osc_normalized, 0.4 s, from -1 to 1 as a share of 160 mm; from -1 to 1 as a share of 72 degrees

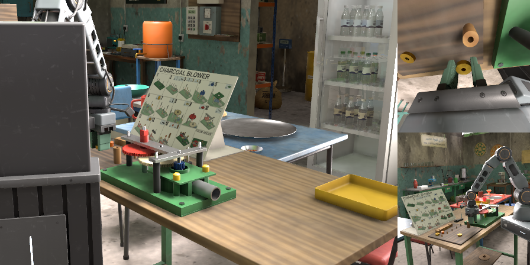R 392 -145 73, -1 1 -100, -85 -52 0, 29. Base. Camera -1087 -109 474, 95 -22 -24, -22 -97 1

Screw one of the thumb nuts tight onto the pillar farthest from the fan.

[-0.047, -0.056, 0.142, 0.000, -0.004, 0.446, 0.51, 0.000, 0.000, 0.000]
